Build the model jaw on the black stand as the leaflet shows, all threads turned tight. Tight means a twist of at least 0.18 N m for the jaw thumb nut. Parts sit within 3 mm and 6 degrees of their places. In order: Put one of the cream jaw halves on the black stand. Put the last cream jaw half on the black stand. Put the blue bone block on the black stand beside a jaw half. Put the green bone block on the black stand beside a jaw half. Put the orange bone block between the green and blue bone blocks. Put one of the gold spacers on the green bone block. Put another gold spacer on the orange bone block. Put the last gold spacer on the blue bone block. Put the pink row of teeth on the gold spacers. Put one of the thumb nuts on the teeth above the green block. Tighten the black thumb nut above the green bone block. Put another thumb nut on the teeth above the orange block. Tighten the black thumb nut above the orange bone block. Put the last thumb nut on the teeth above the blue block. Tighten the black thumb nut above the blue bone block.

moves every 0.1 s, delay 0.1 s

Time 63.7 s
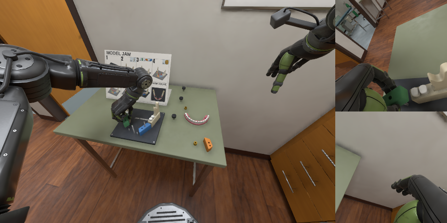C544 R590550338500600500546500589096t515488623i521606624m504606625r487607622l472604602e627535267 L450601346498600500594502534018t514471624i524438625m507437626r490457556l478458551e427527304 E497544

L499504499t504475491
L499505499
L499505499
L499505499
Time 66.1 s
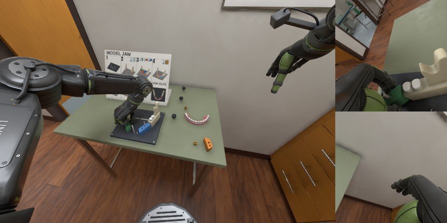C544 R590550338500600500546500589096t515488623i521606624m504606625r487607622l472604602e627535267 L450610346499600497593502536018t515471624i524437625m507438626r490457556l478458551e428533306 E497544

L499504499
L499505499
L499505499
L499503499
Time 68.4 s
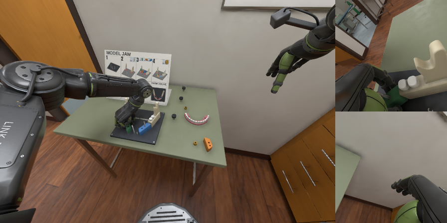C544 R590550338500600500546500589096t515488623i521606624m504606625r487607622l472604602e627535267 L450613346499600497593502536030t515476624i524432625m507431626r490457556l478458551e428535306 E497544

Lt500499500l501502504
Lr500500503l500501504
L499496499r500500502l501500504
L499488499r500500502
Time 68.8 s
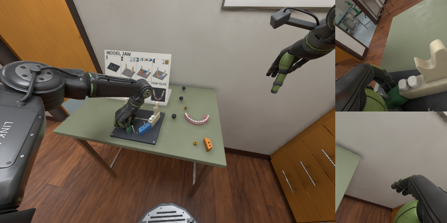C544 R590549337500600500546500589096t515488623i521606624m504606625r487607622l472604602e627535267 L450613346499600497593502536034t515477624i524429625m506428625r490459563l478461556e428535307 E497544

L500477499t500504500i500497500m500497500
L500462499l500500501
L502451499500502500500t500503500r500501501
L510446497500511499500e503469490
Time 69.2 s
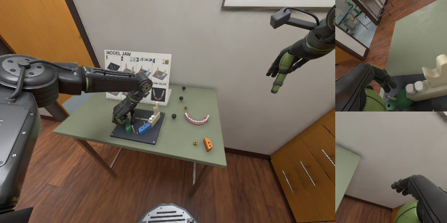C544 R590550337500600500546500589096t515488623i521606624m504606625r487607622l472604602e627535267 L450604346499600497593502536038t515480624i524427625m506426625r490459565l479461559e427530305 E497544

L519450494500520499500e510462487
L527467491500528499500e514466487
L532486489500533499500e512478491
L533496489500535499500e505493497
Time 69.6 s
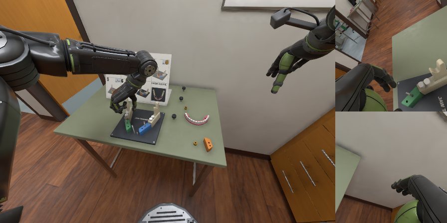C544 R590550337500600500546500589096t515488623i521606624m504606625r487607622l472604602e627535267 L458584344499600498600501510040t515480624i524426625m506426625r490460566l478461560e430516300 E497544

L534498490500536499500
L533500490500535498500
L534499489501535498500
L533499489501535498500
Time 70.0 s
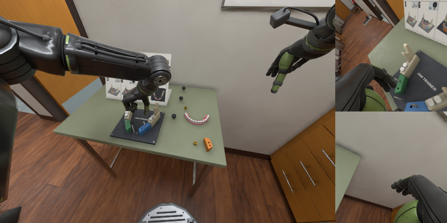C544 R590549338500600500546500589096t515488623i521606624m504606625r487607622l472604602e627535267 L471584340498600498593501464040t515480624i524426625m506426625r490460566l478461560e431513298 E497544

L534499489500535499500
L533499489500534499500e503497499
L534500489500535498500e502498499
L533499489500535498500e499501501
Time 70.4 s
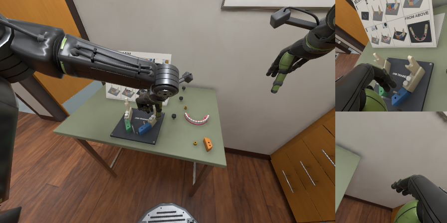C544 R590549338500600500546500589096t515488623i521606624m504606625r487607622l472604602e627535267 L488584336498600499557500418040t515480624i524426625m506426625r490460566l478461560e432512298 E497544

L533499489500535498500e499504502
L533499490501535499500e499505503
L533499490501535499500e499508504
L533499489500535498500e499509505
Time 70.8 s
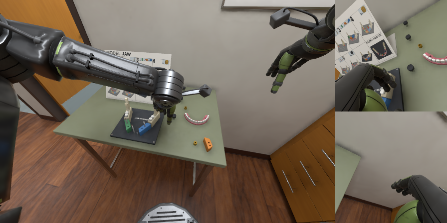C544 R590550338500600500546500589096t515488623i521606624m504606625r487607622l472604602e627535267 L503584332498600499507499400040t515480624i524426625m506426625r490460566l478461560e432513299 E497544

L533499489500535498500e500511506
L533499490500535499500e503512507
L533499490500535499500e505514508
L534499490500535498500e507516509
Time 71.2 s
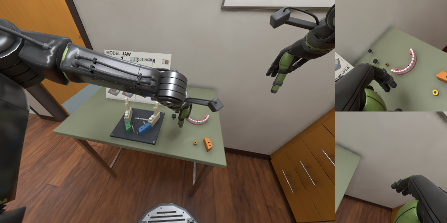C544 R590549338500600500546500589096t515488623i521606624m504606625r487607622l472604602e627535267 L518584327498600500456499410040t515480624i524426625m506426625r490460566l478461560e433517301 E497544

L533499490500535498500
L533499490501535499500
L533501490501535499500
L533509490500535499500
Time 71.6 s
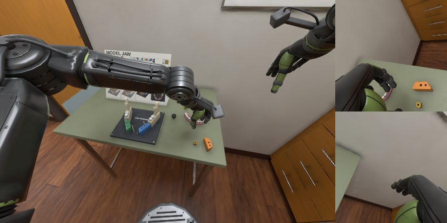C544 R590549338500600500546500589096t515488623i521606624m504606625r487607622l472604602e627535267 L533584323498600500416499445040t515480624i524426625m506426625r490460566l478461560e438524305 E497544

L530519491500532499500
L521533493501523499500e521535508
L511542495501513499500e513530505
L503535497e506522503
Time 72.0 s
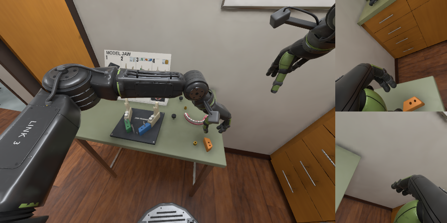C544 R590549338500600500546500589096t515488623i521606624m504606625r487607622l472604602e626535267 L545591320499600500401499484040t515480624i524426625m506426625r490460566l478461560e447539310 E497544

L499523499e504515502
L498510499e501505500
L499502499
L499499498500501500500
